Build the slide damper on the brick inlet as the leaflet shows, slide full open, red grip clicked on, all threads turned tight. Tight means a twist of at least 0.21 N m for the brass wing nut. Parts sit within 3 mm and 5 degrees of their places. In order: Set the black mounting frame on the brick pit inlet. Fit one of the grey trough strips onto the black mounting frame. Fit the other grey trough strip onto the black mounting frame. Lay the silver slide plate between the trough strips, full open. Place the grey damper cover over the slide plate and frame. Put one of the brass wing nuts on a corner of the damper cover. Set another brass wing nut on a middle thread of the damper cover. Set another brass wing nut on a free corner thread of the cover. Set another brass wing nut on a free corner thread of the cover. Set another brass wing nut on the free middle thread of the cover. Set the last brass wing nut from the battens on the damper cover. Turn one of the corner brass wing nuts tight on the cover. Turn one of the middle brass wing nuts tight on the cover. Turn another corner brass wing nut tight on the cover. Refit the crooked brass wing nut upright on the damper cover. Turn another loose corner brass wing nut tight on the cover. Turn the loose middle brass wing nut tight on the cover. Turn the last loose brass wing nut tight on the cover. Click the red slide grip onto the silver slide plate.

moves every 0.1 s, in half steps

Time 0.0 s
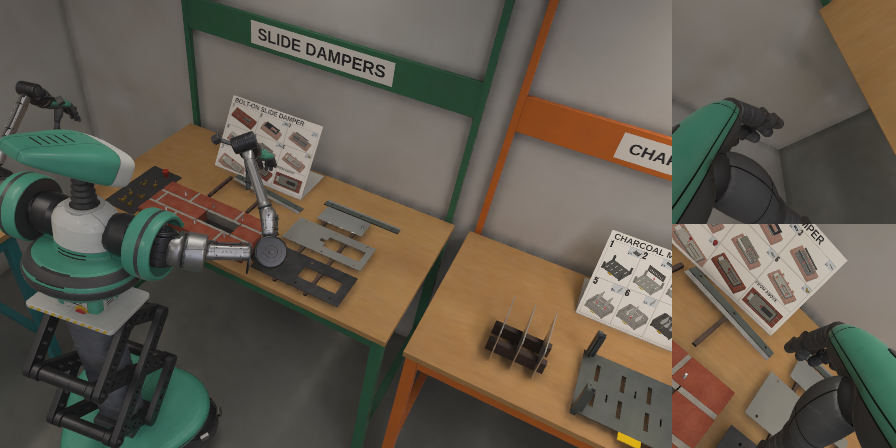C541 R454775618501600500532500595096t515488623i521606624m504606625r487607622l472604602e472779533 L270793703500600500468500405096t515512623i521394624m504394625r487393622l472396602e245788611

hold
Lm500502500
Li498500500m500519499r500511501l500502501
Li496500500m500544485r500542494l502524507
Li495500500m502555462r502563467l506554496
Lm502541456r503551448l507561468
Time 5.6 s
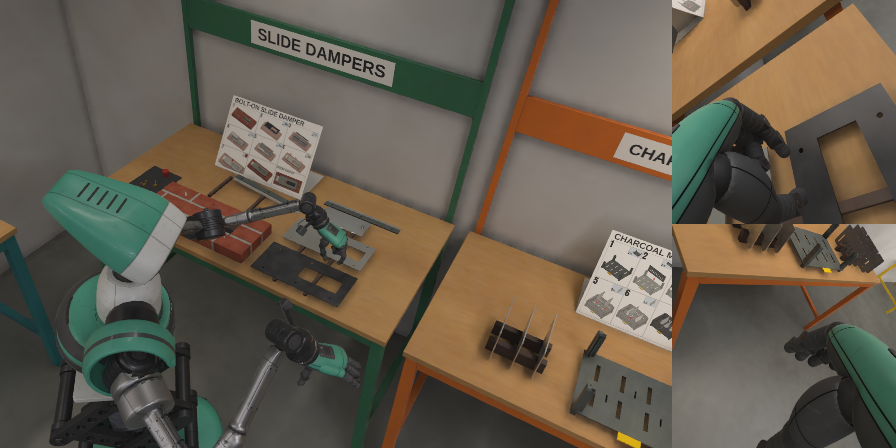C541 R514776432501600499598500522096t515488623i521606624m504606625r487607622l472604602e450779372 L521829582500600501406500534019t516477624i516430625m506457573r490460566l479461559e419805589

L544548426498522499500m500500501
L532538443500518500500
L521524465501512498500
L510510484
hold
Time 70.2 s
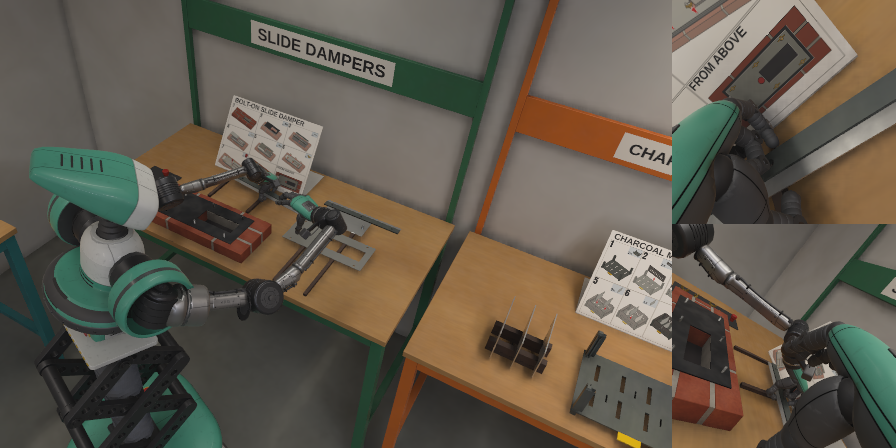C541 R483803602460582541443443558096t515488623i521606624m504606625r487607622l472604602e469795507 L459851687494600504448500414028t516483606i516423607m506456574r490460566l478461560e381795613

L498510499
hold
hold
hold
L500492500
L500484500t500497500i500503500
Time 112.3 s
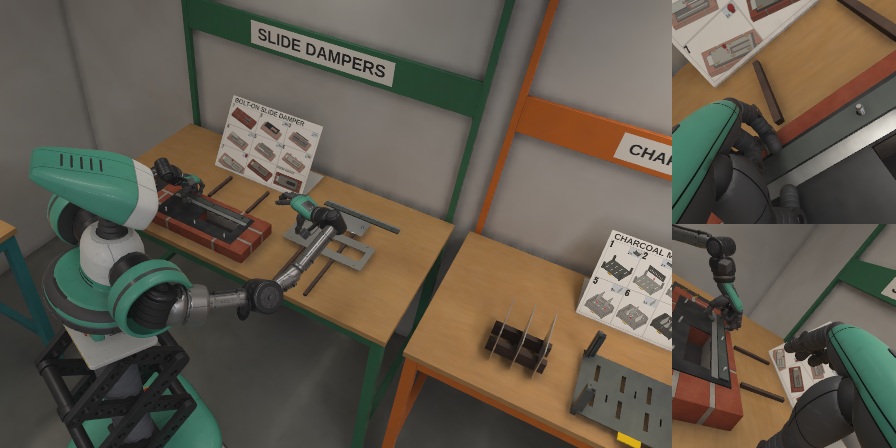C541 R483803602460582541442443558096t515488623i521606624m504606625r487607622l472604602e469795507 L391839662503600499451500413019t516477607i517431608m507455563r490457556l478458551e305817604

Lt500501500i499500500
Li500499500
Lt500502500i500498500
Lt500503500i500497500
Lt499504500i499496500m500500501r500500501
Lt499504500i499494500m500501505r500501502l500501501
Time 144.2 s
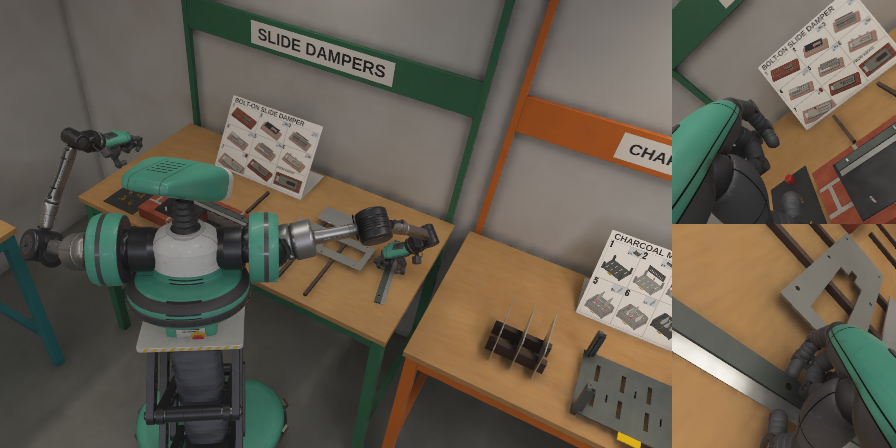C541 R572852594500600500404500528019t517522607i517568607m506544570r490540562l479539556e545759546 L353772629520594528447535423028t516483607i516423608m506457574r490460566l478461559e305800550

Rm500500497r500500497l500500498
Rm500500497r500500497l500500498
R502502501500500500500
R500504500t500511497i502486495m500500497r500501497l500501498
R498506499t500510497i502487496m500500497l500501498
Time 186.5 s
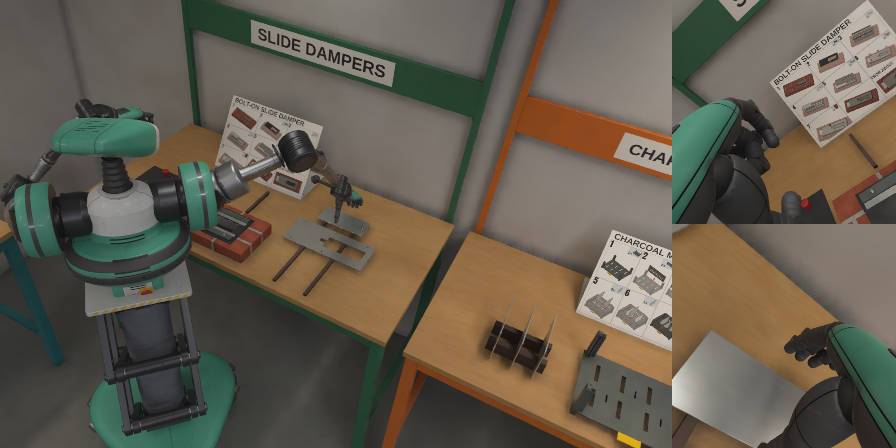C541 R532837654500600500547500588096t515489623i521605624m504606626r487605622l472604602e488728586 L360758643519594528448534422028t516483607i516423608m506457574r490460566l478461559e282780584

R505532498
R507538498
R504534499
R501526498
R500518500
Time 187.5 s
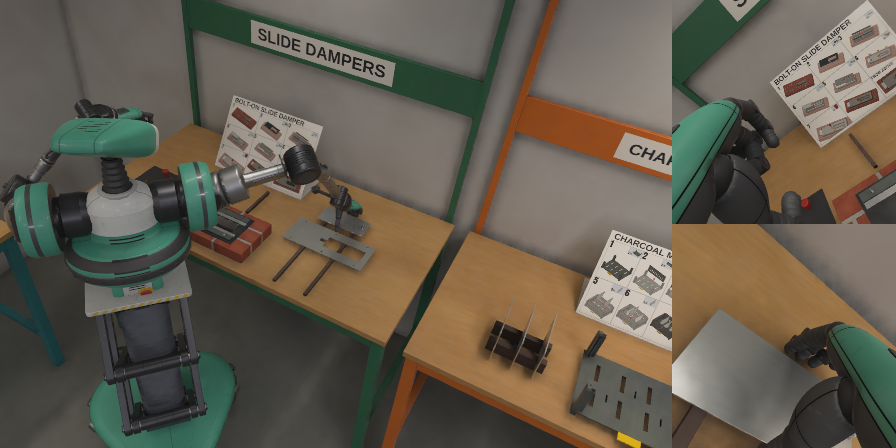C541 R533847653500600501547499588096t515489623i521605624m504606625r487605622l472604602e492738585 L360758643519594529448534422028t516483607i516423608m506457574r490460566l478461559e282780584

hold
hold
hold
hold
hold
hold
hold
Rm501500501
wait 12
Rm500501500
hold
hold
hold
R499500497
R499496497t500507501i500493501m500497500r500497500l500498501
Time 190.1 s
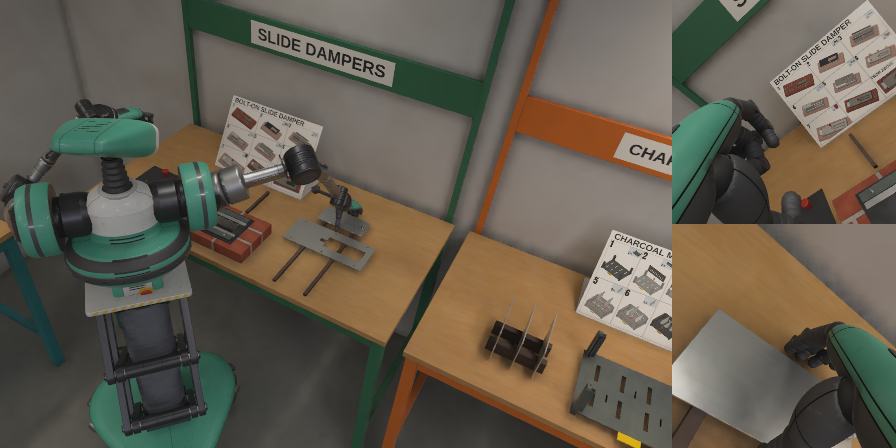C541 R533847653500600501547499588096t515489623i521605624m504606625r487605622l472604602e492738584 L360758643519594529448534422028t516483607i516423608m506457574r490460566l478461559e282780584

Rt500510501i500491501m500495500r500495500l500497502
Ri500492501r500495500
Rt500506500i500493500m500495500r500495500
R500498500t500501500i500494500m500495500r500495500l501497501
Ri500499500m500495500r500495500l501496502
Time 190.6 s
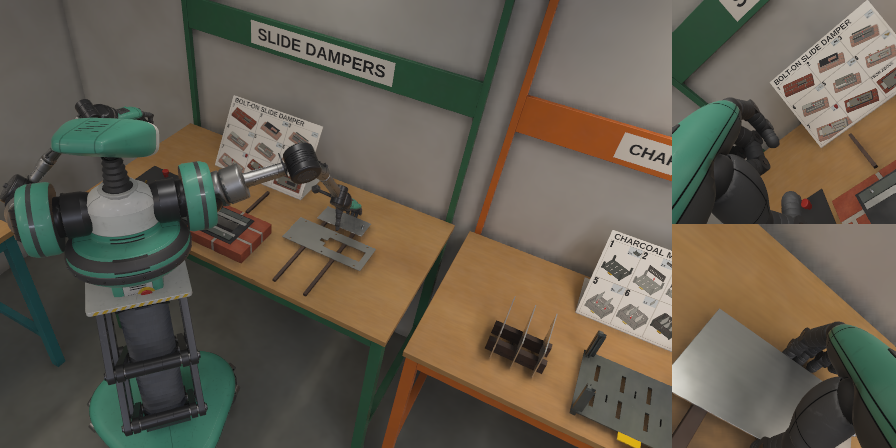C541 R533847653500600500547500588083t516498624i521594625m504598625r487598622l472600604e492737585 L360758643519594528448534422028t516483607i516423608m506457574r490460566l478461559e282780584

Rm500495500r500495500l500498501
Rm500495500r500495500
Rm500495500r500495500l500497502
Rm500499500r501500500l500495502
Rt500512501i500494501m500499500r500499500l500493503
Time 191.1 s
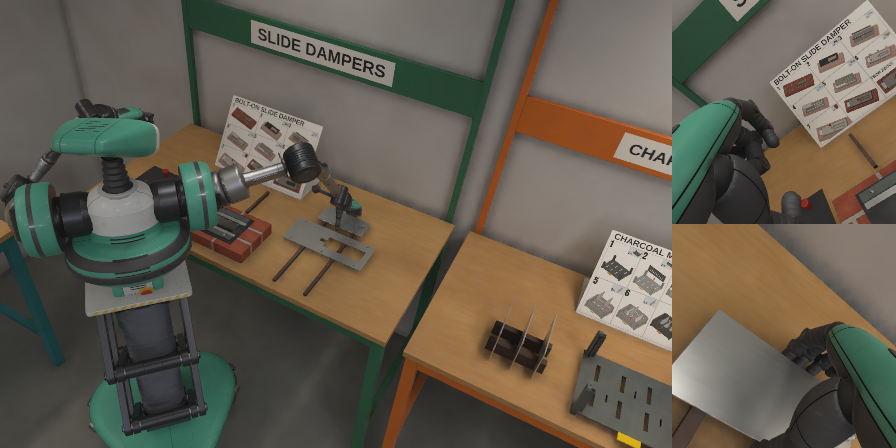C541 R533847653500600500547500588082t516497624i521594625m504593625r487593621l472595607e492737585 L360758643519594528448534422028t516483607i516423608m506457574r490460566l478461559e282780584

Rt500522501i500490501m500497500r500498500
Rt500528500i500486501m500494500r500496500
hold
Rm500493500l500499500
Rr500495501
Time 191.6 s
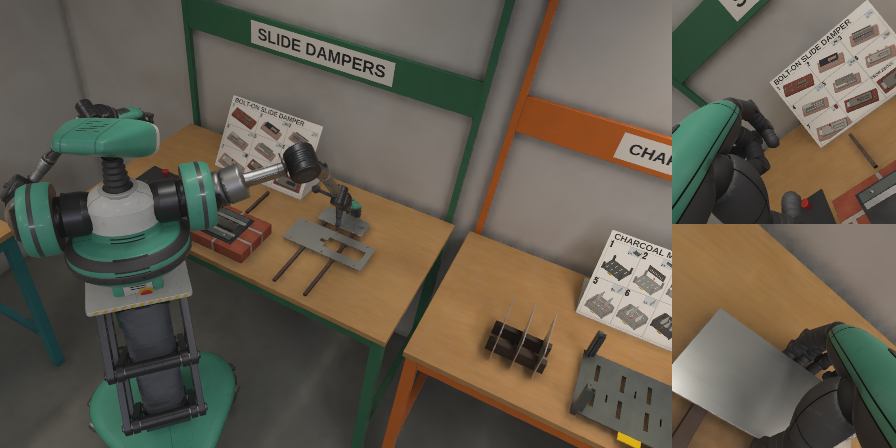C541 R533847653500600500547500588078t516500624i521593625m504592625r487594621l472589609e492737585 L360758643519594528448534422028t516483607i516423608m506457574r490460566l478461559e282780584

hold
R500496500i500486500
R501488498
R501478498r501496500
R500460500
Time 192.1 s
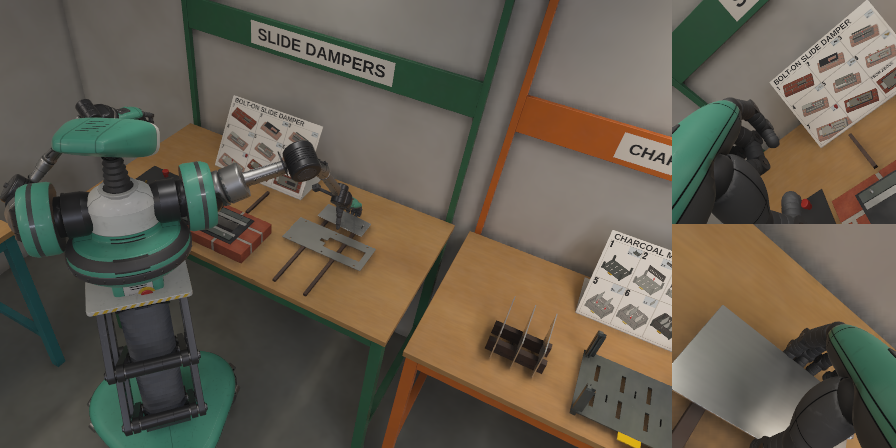C541 R533844653499600500547500588077t516500624i521592625m504592626r487593622l472589609e491735585 L360758643519594528448534422028t516483607i516423608m506457574r490460566l478461559e282780584

R500446500
R498444499
R498454499
R498472499
hold
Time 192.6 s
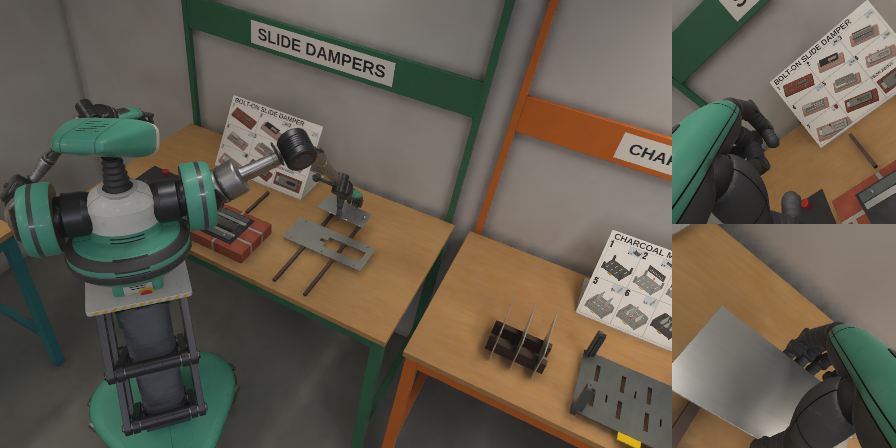C541 R533834653500600500547500588077t516500624i521592625m504592626r488593622l472589609e487726586 L360758643519594528448534422028t516483607i516423608m506457574r490460566l478461559e282780584

hold
hold
hold
R500486500
R500474500
R501458498
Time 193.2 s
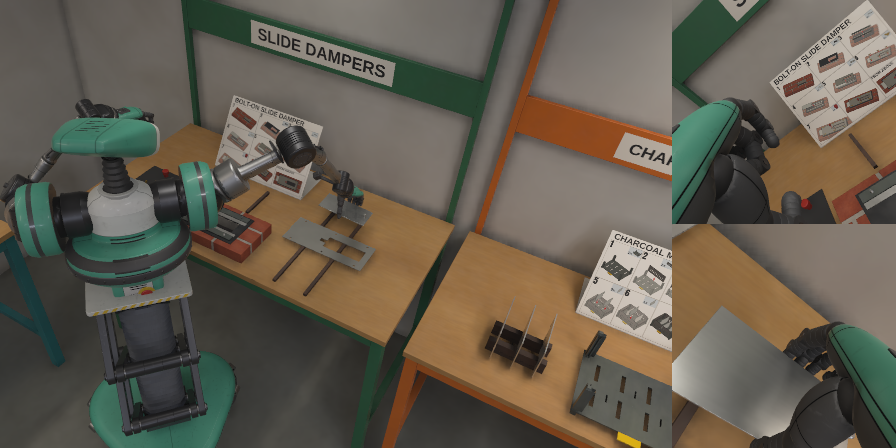C541 R533831653500600500547500588077t516500624i521592625m504592626r488593622l472589609e486724587 L360758643519594528448534422028t516483607i516423608m506457574r490460566l478461559e282780584

R499448497
R498452499
R498466499
R500484500
hold
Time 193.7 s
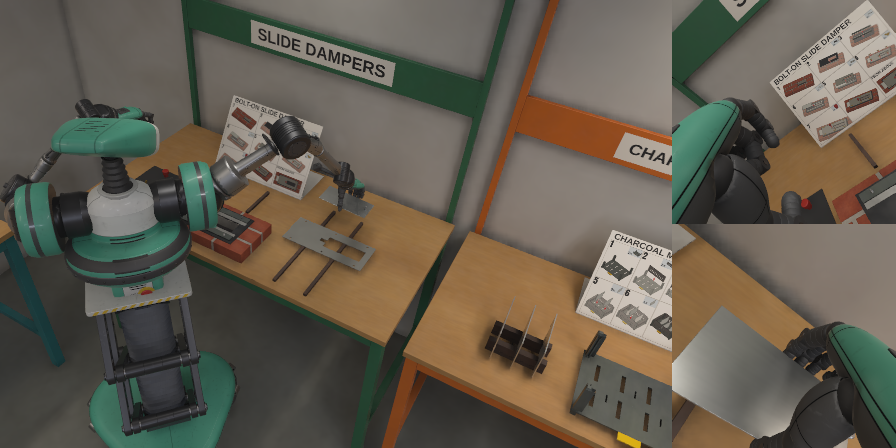C541 R533823653500600500547500588077t516500624i521592625m504592626r488593622l472589609e482717587 L360758643519594528448534422028t516483607i516423608m506457574r490460566l478461559e282780584

hold
hold
hold
B501506500
B502517500
B503530500
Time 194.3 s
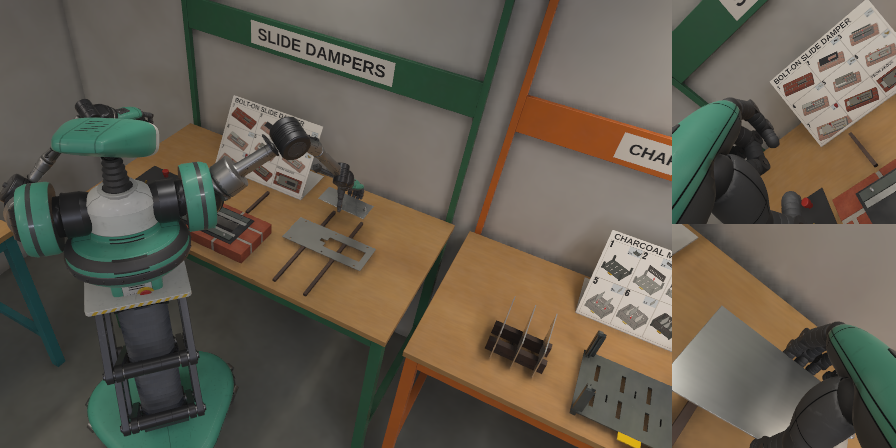C541 R531824653499600500547501588077t516500624i521592625m504592626r488593622l472589609e479717587 L359759643519594528447534422028t516483607i516423608m506457574r490460566l478461559e279780583

B504541500
B505551500
R492490497501502498500 B505558500
R496494499 B506563500
B506565500
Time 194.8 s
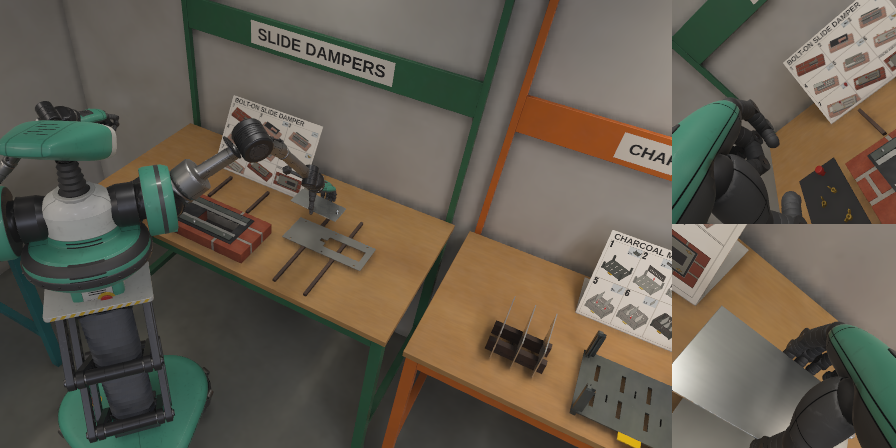C541 R504823646500600500547500588077t516500624i521592625m504592626r488593622l472589609e453717580 L331758635519594528448534422028t516483607i516423608m506457574r490460566l478461559e253780576

B507565500
B506562500
B506558500
B505551501
B504541501
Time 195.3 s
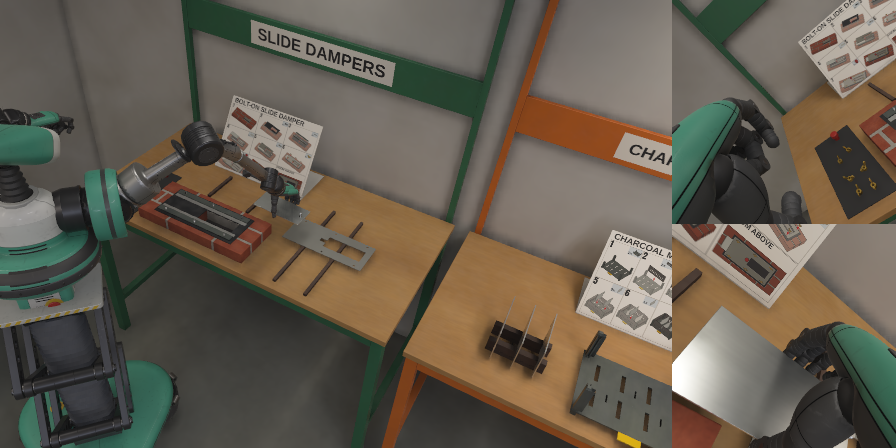C541 R472823638500600500547500588077t516500624i521592625m504592626r488593622l472589609e422717572 L299758627520594529448535422028t516483607i516423608m506457574r490460566l478461559e222780568

B503530500
B502518500
R506502500
Ri499486501m501494500r499496500
hold
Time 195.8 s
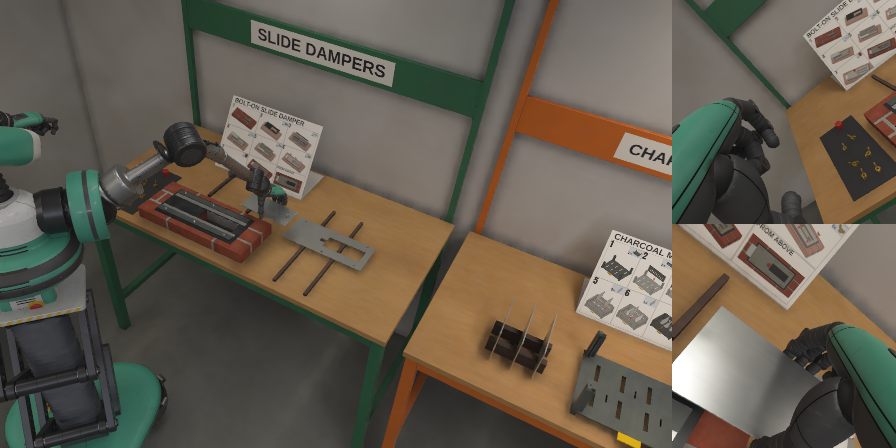C541 R464823636500600500547500588077t516500624i521592625m504592626r488593622l472589609e413717570 L291758625519594528448534422028t516483607i516423608m506457574r490460566l478461559e213780566

hold
hold
hold
hold
hold
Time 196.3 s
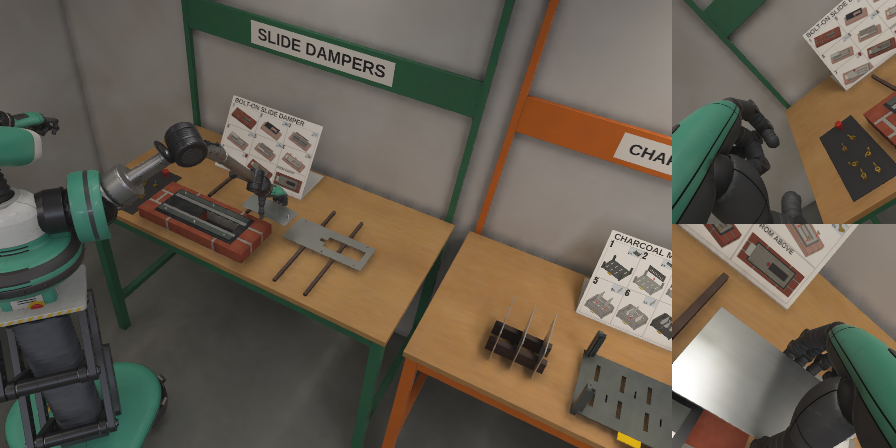C541 R464823636500600500547500588077t516500624i520593625m505592626r487593622l472589609e413717570 L291758625519594529448534422028t516483607i516423608m506457574r490460566l478461559e213780566

R486496504
R464494507
R435490511501500503500
R412488516
R400490520501498503500
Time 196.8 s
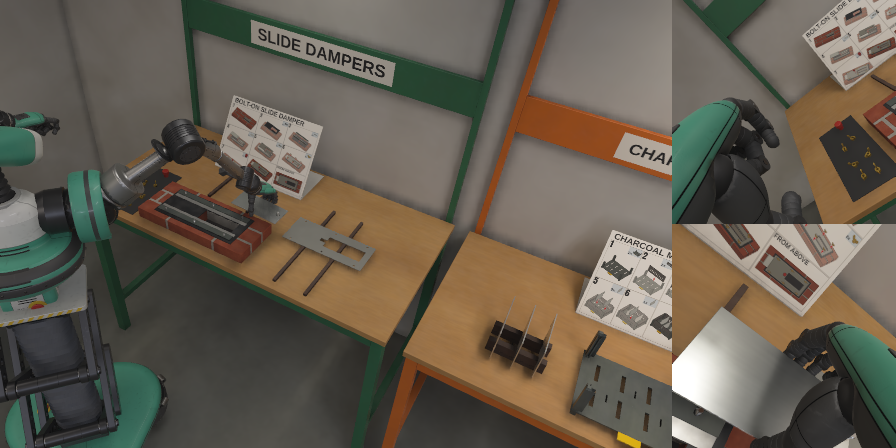C541 R452822639499600501548500588077t516500624i520593625m505592626r487593622l472589609e411713569 L291758625519594528448534422028t516483607i516423608m506457574r490460566l478461559e213780566

R395492521501498503500
R395494521501498504500
R395492521
R396494519501500503500
R394496518501500503500
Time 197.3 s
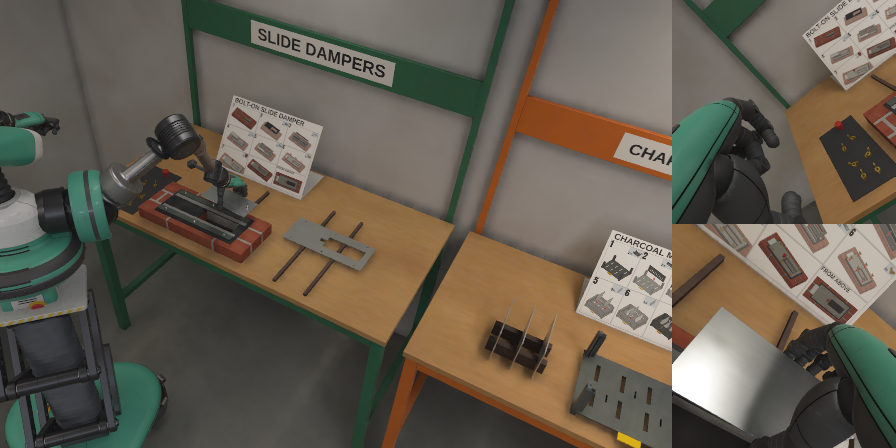C541 R424821644497600502547500588077t516500624i520593625m505592626r487593622l472589609e409710567 L291758625519594528448534422028t516483607i516423608m506457574r490460566l478461559e213780566

R394498520501500504500e497502514
R395500521501498504500e497506520
R395502521502498505500e500514523
R396504519
R400508519501500504500
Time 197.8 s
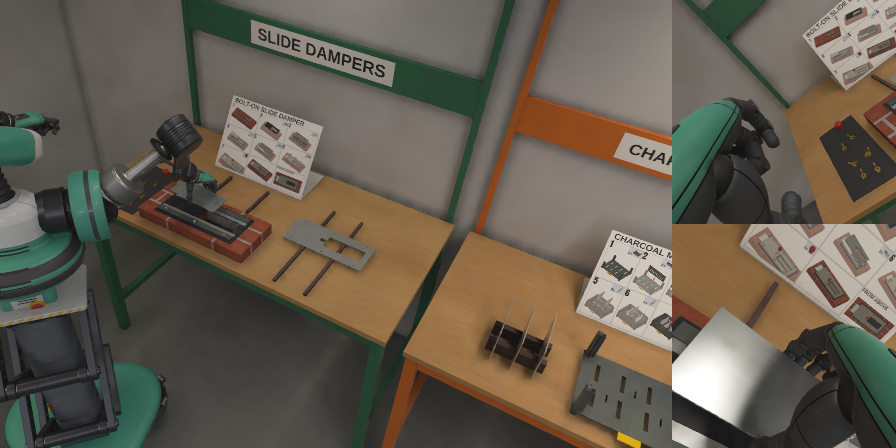C541 R396822650494600503546500589077t516500624i520593625m505592626r487593622l472589609e409713572 L291759625519594528448534422028t516483607i516423608m506457574r490460566l478461559e213780566

R409514517501498504500
R439522511
R471524505e510536520
R493516502t499525499i500486500m500494499r501496500e504520512
R500504500502500501500e501506503
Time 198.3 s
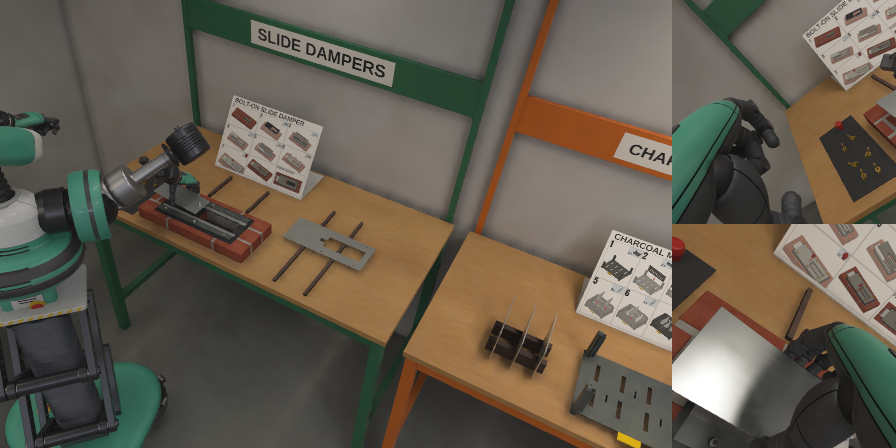C541 R382828653492600503545501589077t516500624i520593625m505592626r487593622l472589609e412722579 L291758626519594528448534422028t516483607i516423608m506457574r490460566l478461559e213780566

hold
hold
R495502502500502500500
R492512504
R492518504498502499500
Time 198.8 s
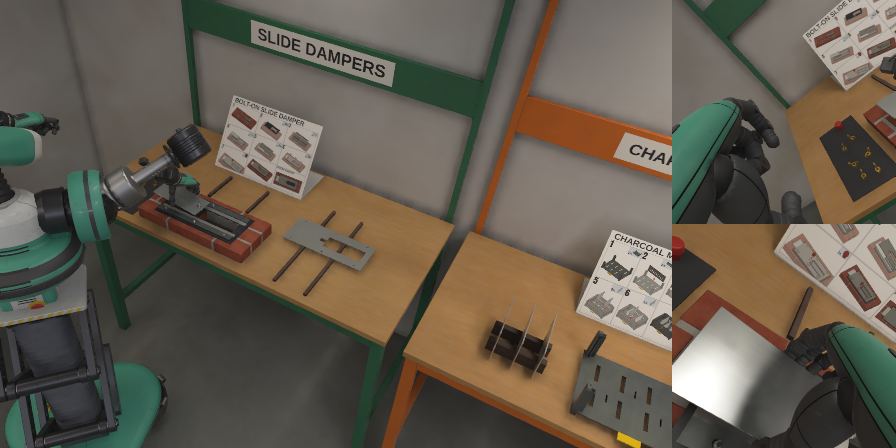C541 R382829653492600503546501589077t515500624i521592625m504592625r487593621l472589609e413725579 L291758625519594529448534422028t516483607i516423608m506457574r490460566l478461559e213780566

R492516504
R495508502500502500500
hold
hold
hold
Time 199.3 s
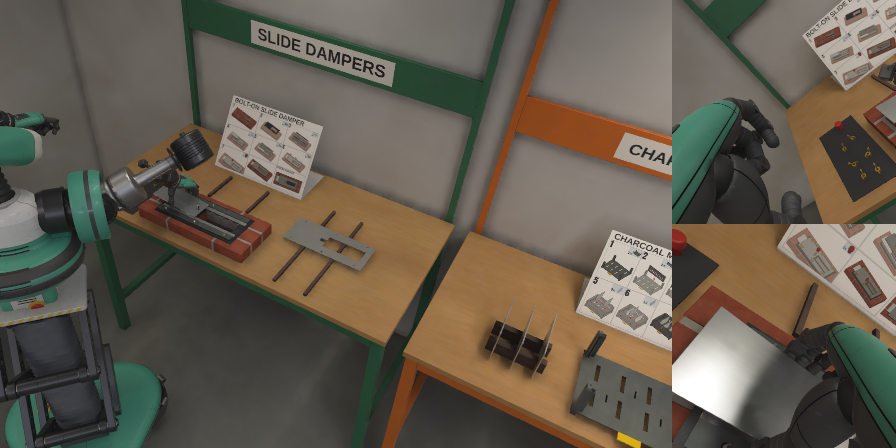C541 R381832654492600503547501588077t515500624i521592625m504592625r487593621l472589609e414728581 L291758625519594528448534422028t516483607i516423608m506457574r490460566l478461559e213780566

R498500499
R498502499
R501506498t501525500m499495500r500495501
R501506498
R501508498
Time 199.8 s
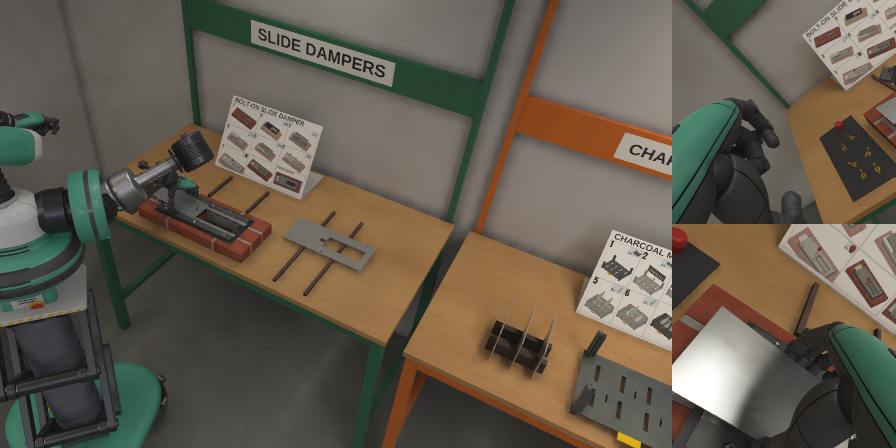C541 R380833654492600504547501588077t515500624i521592625m504592625r487593622l472589609e415730581 L291758625519594529448534422028t516483607i516423608m506457574r490460566l478461559e213780566

R501496498
Ri500487501m500495500r501497500
hold
hold
hold
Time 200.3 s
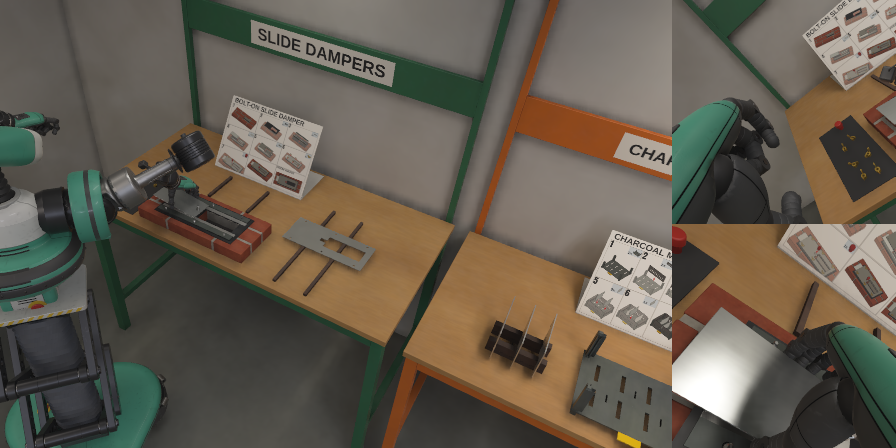C541 R381833654492600503547501588077t515500624i521593625m504592625r488594622l472589609e415730581 L291758625519594528448534422028t516483607i516423608m506457574r490460566l478461559e213780566

hold
hold
hold
R498496499501500503500
R498496499502500505500
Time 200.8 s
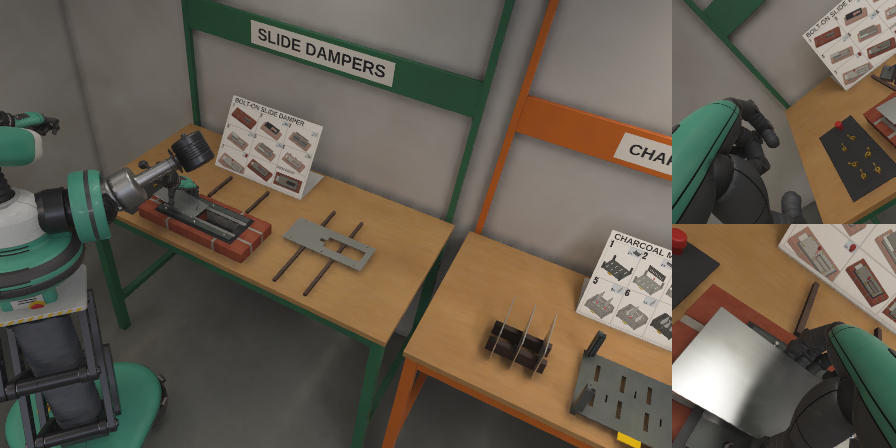C541 R380833654491600504547501588077t515500624i521593625m504592625r488594622l472589609e415729581 L291758625519594528448534422028t516483607i516423608m506457574r490460566l478461559e213780566

R501496498
R501498498501500503500
R501498498501500503500
R500498500501500503500
R500498500
